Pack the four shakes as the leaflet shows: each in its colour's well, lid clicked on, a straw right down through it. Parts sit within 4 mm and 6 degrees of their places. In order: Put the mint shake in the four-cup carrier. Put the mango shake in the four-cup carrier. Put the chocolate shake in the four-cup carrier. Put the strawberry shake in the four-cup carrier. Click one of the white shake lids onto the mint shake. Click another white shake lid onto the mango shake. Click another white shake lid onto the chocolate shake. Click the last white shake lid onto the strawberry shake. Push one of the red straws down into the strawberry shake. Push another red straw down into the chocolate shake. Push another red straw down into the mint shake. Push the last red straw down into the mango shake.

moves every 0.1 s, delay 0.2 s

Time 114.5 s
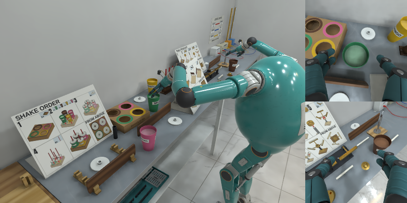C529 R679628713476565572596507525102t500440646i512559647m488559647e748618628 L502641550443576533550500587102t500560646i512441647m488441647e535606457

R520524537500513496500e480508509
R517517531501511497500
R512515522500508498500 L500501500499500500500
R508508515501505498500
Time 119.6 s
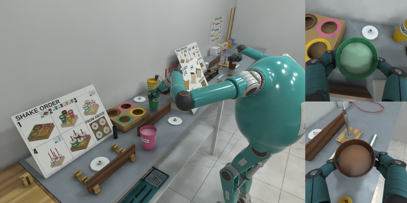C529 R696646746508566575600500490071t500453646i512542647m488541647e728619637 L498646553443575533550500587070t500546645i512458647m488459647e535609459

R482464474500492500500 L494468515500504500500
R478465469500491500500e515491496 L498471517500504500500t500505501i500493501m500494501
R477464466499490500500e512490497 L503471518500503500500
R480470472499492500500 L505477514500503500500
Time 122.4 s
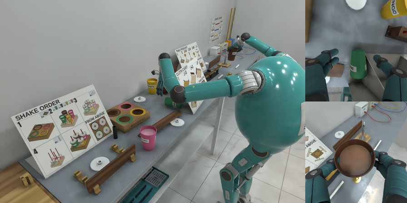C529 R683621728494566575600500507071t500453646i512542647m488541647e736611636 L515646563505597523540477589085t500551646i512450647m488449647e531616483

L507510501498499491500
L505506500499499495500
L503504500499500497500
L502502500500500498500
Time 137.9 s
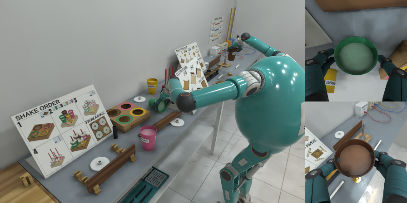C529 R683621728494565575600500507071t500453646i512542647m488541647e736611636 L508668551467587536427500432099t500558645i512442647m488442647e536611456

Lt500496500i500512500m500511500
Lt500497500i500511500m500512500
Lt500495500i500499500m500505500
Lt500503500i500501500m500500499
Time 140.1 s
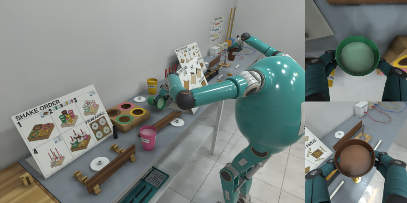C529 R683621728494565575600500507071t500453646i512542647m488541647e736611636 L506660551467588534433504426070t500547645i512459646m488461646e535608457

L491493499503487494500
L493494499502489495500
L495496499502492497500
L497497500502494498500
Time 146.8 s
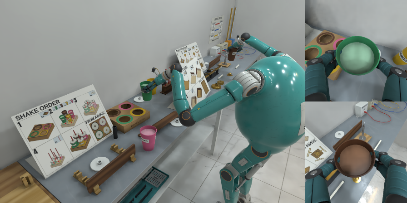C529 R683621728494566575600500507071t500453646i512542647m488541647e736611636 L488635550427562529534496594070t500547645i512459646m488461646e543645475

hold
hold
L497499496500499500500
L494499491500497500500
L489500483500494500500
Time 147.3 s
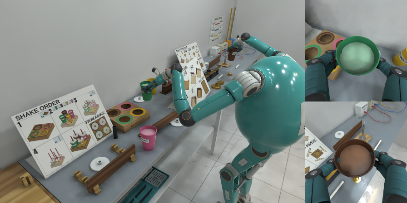C529 R683621728494566575600500507071t500453646i512542647m488541647e736611636 L488635550427561529533496594070t500547645i512459646m488461646e544645476

L484500476499491500500e499496490
L479499470499489500500e499494488
L476499466499487501500e499494488
L475500464500486501500e499495489
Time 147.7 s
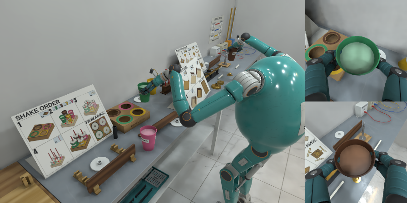C529 R683621728494565575600500507071t500453646i512542647m488541647e736611636 L482635542424562521524497597070t500547645i512459646m488461646e543643472

L475501464499486500500e499496490
L475498464499486500500e499494492
L476499465499486500500e499494493
L475500464499486501500e498494493
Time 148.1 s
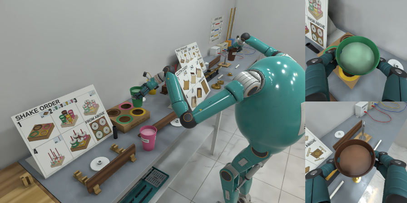C529 R683621728494566575600500507071t500453646i512542647m488541647e736611636 L471635526421562504504497600070t500547645i512459646m488461646e543641468

L476501466499487501500e498495494
L480501472500489501500e498496496
L485504478500491501500e500498497
L491513485499495500500
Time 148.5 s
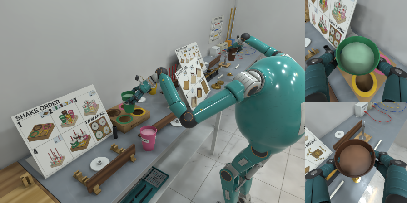C529 R683621728494566575600500507071t500453646i512542647m488541647e736611636 L461635511422561488484498599070t500547645i512459646m488461646e542639465

L494518491
L498523496
L500523499
L501523500
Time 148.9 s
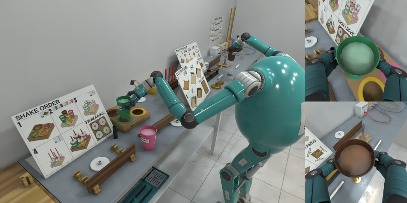C529 R683621728494566575600500507071t500453646i512542647m488541647e736611636 L457642505423561483478499597070t500547645i512459646m488461646e544642464

L501522500e507508496
L501518500
L500513500
L501509500
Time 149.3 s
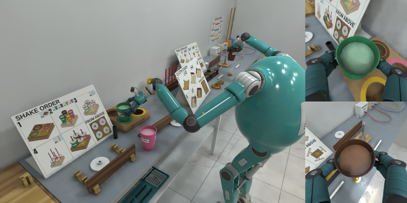C529 R683621728494565575600500507071t500453646i512542647m488541647e736611636 L457652505423561483478499597070t500547645i512459646m488461646e547646463

L501506500
L501503500501500500500
hold
hold
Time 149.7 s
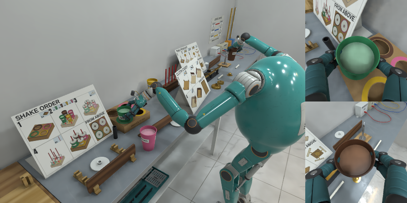C529 R683621728494566575600500507071t500453646i512542647m488541647e736611636 L457656505422561483478499597070t500547645i512459646m488461646e549647462

L500500500t500481498i500516498m500514499
Lt500494500i500505500m500505500
Lt500501500i500499500m500499500
Lt500502500i500498500m500498500
Lt500503500i500497500m500497500
Lt500504500i500496500m500496500
Lt500504500i500494500m500493500
Lt500501500
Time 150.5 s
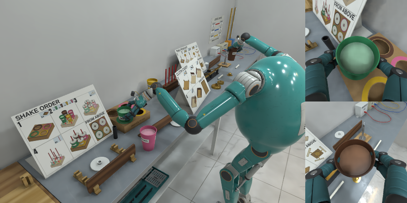C529 R683621728494566575600500507071t500453646i512542647m488541647e736611636 L457656505422561483478498597078t500551645i512456647m488457647e549647463

Lt500498500i500497500
hold
L500499500t500501500i500496500m500496500
L502493500t500505500i500494500m500494500
L504485500
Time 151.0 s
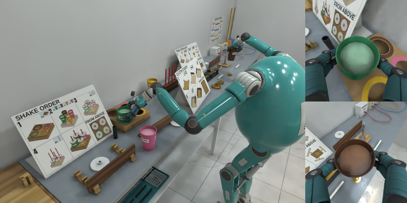C529 R683621728494566575600500507071t500453646i512542647m488541647e736611636 L457656505422561483478498597083t500551645i512451647m488451647e549647463

L507474502t500503500
L510467504t500502500i500498500m500497500e491487501
L512468510500503500500t500505500i500495500m500495500
L512474517500506500500
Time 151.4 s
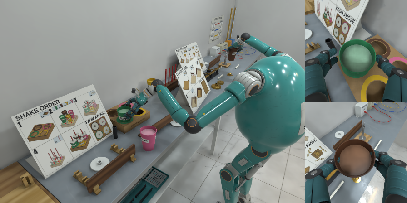C529 R683621728494566575600500507071t500453646i512542647m488541647e736611636 L459648506422561484478498597093t500556645i512446647m488446647e546644463

L512483525500511500500t500503500
L513490533499516500500
L513494536500518500500e498499503
L513494537500519500500
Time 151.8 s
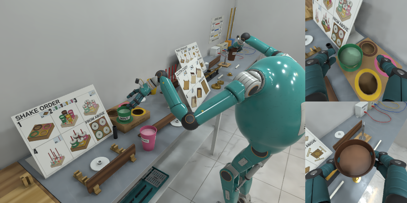C529 R683621728494566575600500507071t500453646i512542647m488541647e736611636 L464638515421561493490499599101t500560646i512441647m488442647e544642465

L513494538500519500500
L513494538501519500500
L513495538501519500500
L513496538500519500500e497497507
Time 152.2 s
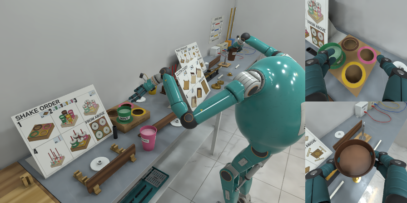C529 R683621728494565575600500507071t500453646i512542647m488541647e736611636 L470636532422561515518499598102t500560646i512441647m488442647e543642468

L513497538500519500500e496496507
L512498538500519500500
L512500538500519500500
L512499538501519500500
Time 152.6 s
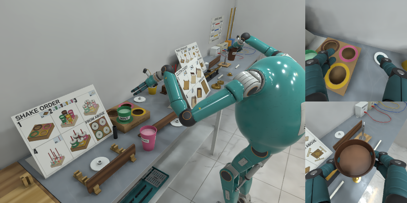C529 R683621728494566575600500507071t500453646i512542647m488541647e736611636 L476634549429561536544499590102t500560646i512441647m488441647e542641472

L513501538501519500500
L512502538500519500500
L512502538500519500500
L512503538501519500500
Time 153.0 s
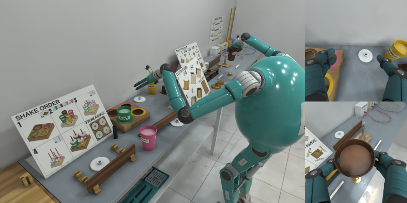C529 R683621728494566575600500507071t500453646i512542647m488541647e736611636 L481634566442561554568499574102t500560646i512441647m488441647e540640479

L513505538501519500500
L512505538500519501500
L512506538500519500500
L512506539500519500500
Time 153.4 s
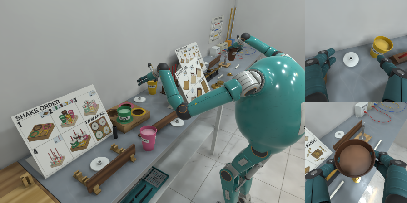C529 R683621728495566575600500507071t500453646i512542647m488541647e736611636 L487636583459561568585499552102t500560646i512441647m488441647e539639487

L512505538501518500500
L511505535501517500500
L508504527500514500500
L506502519500510501500
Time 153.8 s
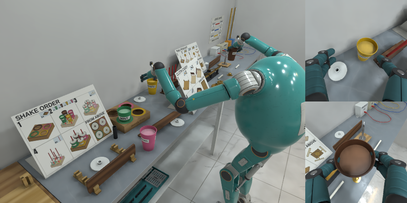C529 R683621728495566575600500507071t500453646i512542647m488541647e736611636 L492638600479560577596499527102t500560646i512441647m488441647e539636499

L504501512500506501500
L502502508500503500500
L501501505500502500500
L501501503500502500500
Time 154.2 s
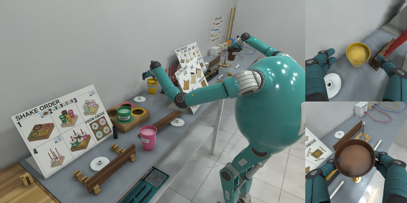C529 R683621728494566575600500507071t500453646i512542647m488541647e736611636 L494640608489560579599500514102t500560646i512441647m488441647e539634505

hold
L500500500
hold
hold
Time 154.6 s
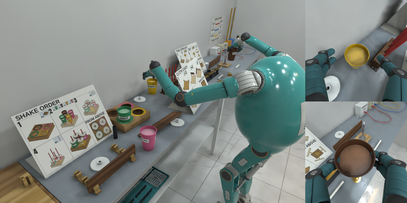C529 R683621728494566575600500507071t500453646i512542647m488541647e736611636 L495640610491560579599500511102t500560646i512441647m488441647e540633506

hold
L501503501
L501508503
L501514506
L501517508
L501519509
L500518509
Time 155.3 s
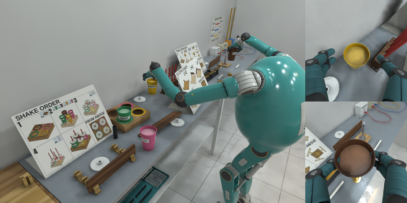C529 R683621728494566575600500507071t500453646i512542647m488541647e736611636 L495644611491560579599500511102t500560646i512441647m488441647e541635508

L500518509501500500500
L500517509t500494500i500504500m500504500
L499514507t500486500i500511500m500512500
L499508506i500512500
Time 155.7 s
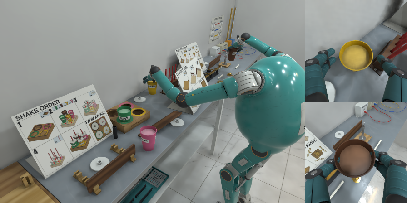C529 R683621728494566575600500507071t500453646i512542647m488541647e736611636 L495652615491560580599500511101t500560646i512441647m488442647e543637511

L500505503i500512500m500512500
Li500512500m500512500
Lt500497500i500510500m500505500
L500500499t500503500i500501500m500501500
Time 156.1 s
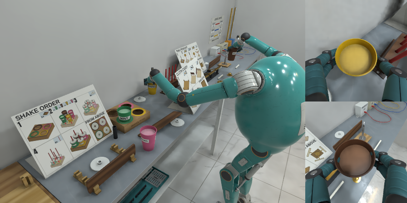C529 R683621728494566575600500507071t500453646i512542647m488541647e736611636 L495656618491560580599500511076t500547646i512454647m488455647e544638512

Lt500494500i500505499m500506499
Lt500485499i500511499m500512499
L500499500t500483499i500513499m500513499
L500495500t500478497i500518498m500518498
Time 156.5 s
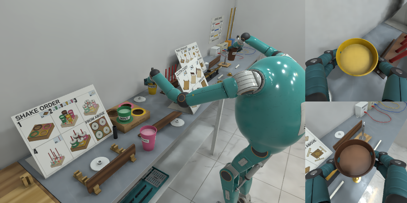C529 R683621728494566575600500507071t500453646i512542647m488541647e736611636 L495656617491560580599500511074t500548646i512457647m488457646e544638512

L500490500
L499479500i500518498
L499472497500500500500
L497468492500499500500e491485494
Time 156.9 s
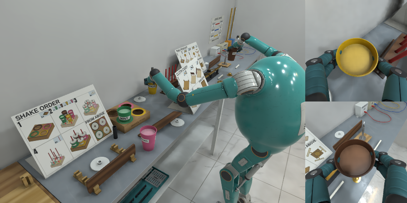C529 R683621728494566575600500507071t500453646i512542647m488541647e736611636 L495653617491560579599500511071t500547645i512458647m488458646e543636513

L495470486500497500500e490488489
L492474477500493500500
L490481469499489500500
L486483462500485500500
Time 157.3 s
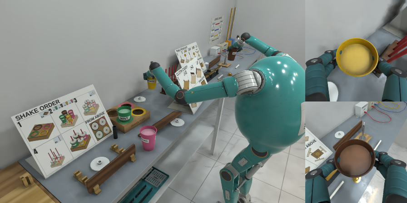C529 R683621728494565575600500507071t500453646i512542647m488541647e736611636 L493640613488560579599500515071t500547645i512458647m488458646e539632508

L484486456500483500500
L483491453500482500500
L482494452500482500500
L482497452500482500500
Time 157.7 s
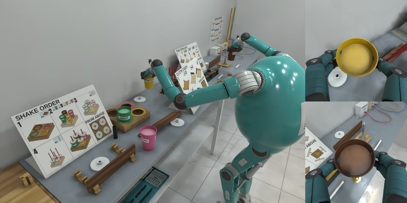C529 R683621728494565575600500508071t500453646i512542647m488541647e736611636 L487634596471560574593500537071t500547645i512458647m488458646e537634493

L483499452500483500500
L482499452500483500500
L482500453500483500500
L484499458500484500500
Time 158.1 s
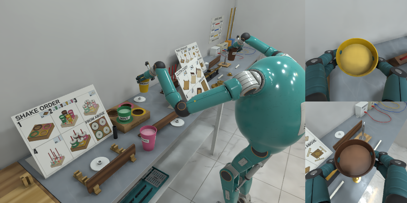C529 R683621728494566575600500508071t500453646i512542647m488541647e736611636 L479633575452560564580500560071t500547645i512458647m488458646e538636479

L487500463500486500500
L490499472500489500500e502498485
L493500480499492500500e501497489
L495499487500495500500
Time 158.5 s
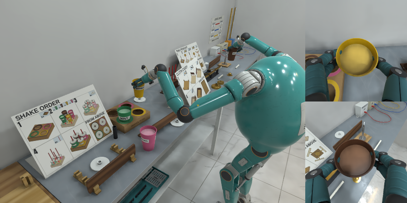C529 R683621728494565575600500508071t500453646i512542647m488541647e736611636 L472633557439560552565500576071t500547645i512458647m488458646e540637471

L497500492500497500500
L498500495500498500500
L499499496
hold
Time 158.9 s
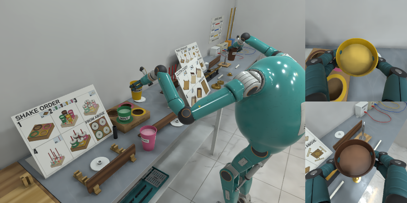C529 R683621728494566575600500507071t500453646i512542647m488541647e736611636 L470633552436560547559500581071t500547645i512458647m488458646e540637469

L500499498
L500499499500499500500
hold
hold
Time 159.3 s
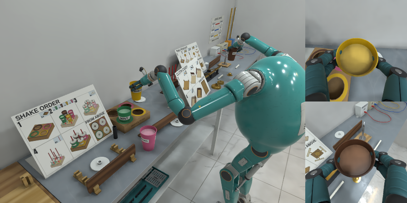C529 R683621728494566575600500507071t500453646i512542647m488541647e736611636 L470633551435560547559500581071t500547645i512458647m488458646e541637468

hold
L501500497500499500500
L501499494500497500500
L502499490500493500500
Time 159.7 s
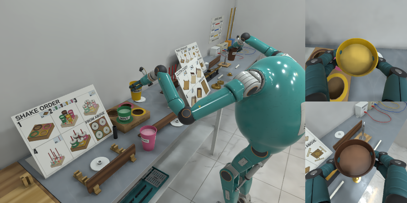C529 R683621728494566575600500507071t500453646i512542647m488541647e736611636 L470633551435560546558500582071t500547645i512458647m488458646e541637468

L503499487500489500500
L503500482500485500500
L504500478500483500500
L504500476500482499500
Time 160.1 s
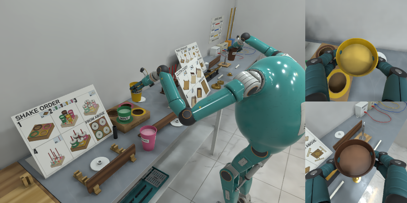C529 R683621728494566575600500507071t500453646i512542647m488541647e736611636 L471633545429560536544500590071t500547645i512458647m488458646e541638467

L504500476500481499500
L504500477500481500500e499500500
L504501479500482500500
L503503481500484500500
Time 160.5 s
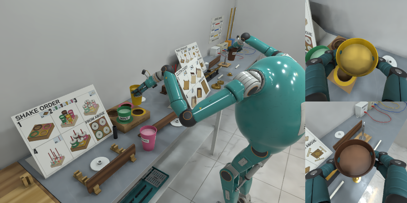C529 R683621728494566575600500507071t500453646i512542647m488541647e736611636 L473634534422561515519499598071t500547645i512458647m488458646e542639467

L503504485500487500500
L503511488499492499500
L502517491
L501522494500499500500
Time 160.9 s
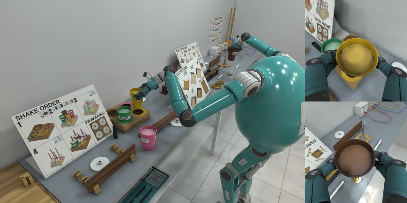C529 R683621728494565575600500507071t500453646i512542647m488541647e736611636 L474636527421561500500499600071t500547645i512458647m488458646e543641468

L500524497e509510492
L500524500e508508493
L501523500e508509495
L501519500e507508496
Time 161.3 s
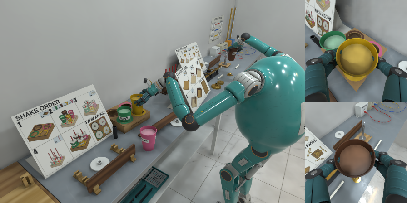C529 R683620728494565575600500507071t500453646i512542647m488541647e736611636 L474647526421561499499499600071t500547645i512458647m488458646e546645465

L500514500
L500509500
L501508500
hold
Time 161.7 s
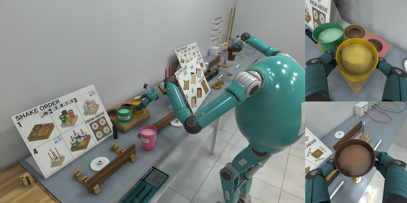C529 R683621728494565575600500507071t500453646i512542647m488541647e736611636 L474654526421561500499499600071t500547645i512458647m488458646e549648464

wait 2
L500500499t500489499i500509499m500509499
Lt500500501i500500501m500500501
Lt500501500i500498500m500498500
Lt500502500i500497500m500497500
Lt500503500i500496500m500496500
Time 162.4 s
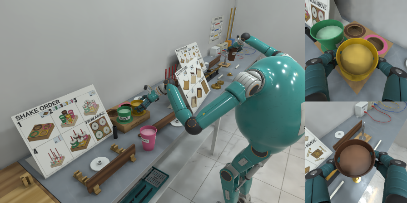C529 R683621728494566575600500507071t500453646i512542647m488541647e736611636 L474655526421561500499499600078t500550646i512455647m488455647e549649463

Lt500503500i500497500
Rm500483497
Lt500499500i500498500m500497500
R498498500 L501498500t500504500i500492500m500492500
R494496499500499500500 L502493500
R487493499500497500500 L504484500
R479489499500496500500 L507475500
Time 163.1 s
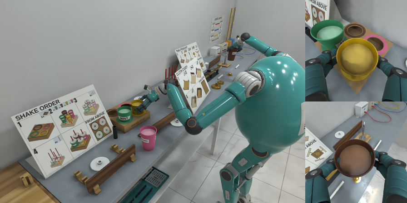C529 R682620728494566575600500508071t500453646i512542647m488541647e735611636 L474653526421561499499499600089t500554646i512447647m488448647e549648464

R470485499500495500500 L508469500e490488503
R462480498500493500500 L508468500e489486503
R457478498500491500500 L506466499t500493500i500507500m500507500e488485506
R454476498500491500500 L504465500t500494500i500511500m500511500e488484508
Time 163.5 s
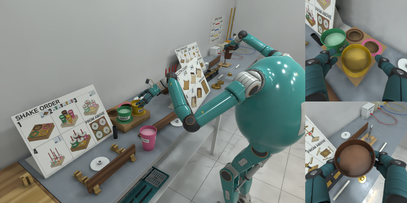C529 R670615727488566574599500516071t500453646i512542647m488541647e727609639 L478641526421561500499499600093t500555646i512445647m488446647e545644465

R453477498500491500500 L502471500t500490500i500510500
R454475498500491500500 L501479500t500496500i500501500m500501500
R454476498500491500500 L500489499t500502500i500502500m500502500
R455477498500491500500 Lt500501500i500502500
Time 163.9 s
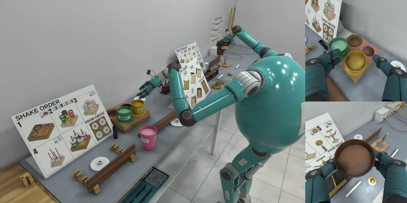C529 R649605726479566572596500529071t500453646i512542647m488541647e712604643 L479629526421561500499499600074t500547646i512455647m488455647e541638468

R460480498500492500500 Lt500498500
R467482498500494500500 L500500500t500495500
R476486499500496500500 Lt500492500i500506500m500506500
R485491499501497500500 Lt500498500i500501500m500501500
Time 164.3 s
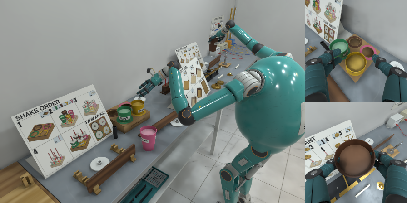C529 R632596725471567569592499540071t500453646i512542647m488541647e697597644 L479628526421561499499499600073t500546646i512456647m488456647e541638468

R492496499
R497497500
hold
hold
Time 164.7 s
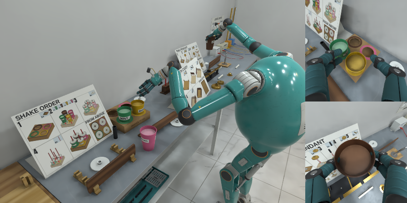C529 R627594725469566568591499542071t500453646i512542647m488541647e693595644 L479628526421561499499499600068t500544646i512458647m488458647e541638468

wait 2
B500502501
B499505501
B499508502
B498511503
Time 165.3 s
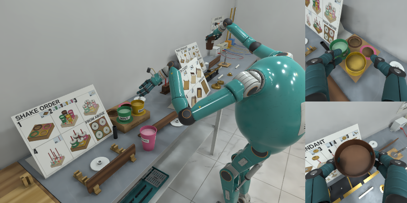C529 R627594725469566568591499542071t500453646i512542647m488541647e692595643 L479628525421561499499499600069t500544646i512458647m488458647e540638467

B498513504
B498515504
R500499499 B498518505
B497520505
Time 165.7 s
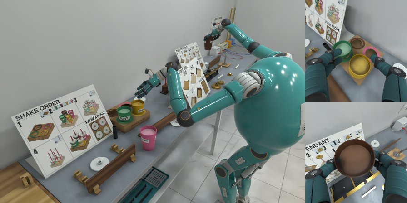C529 R621594721468566568590499543071t500453646i512542647m488541647e687595639 L475628520421561499498499600069t500544646i512458647m488458647e537638462

B497522506
B496524507
B496527508
B496529508
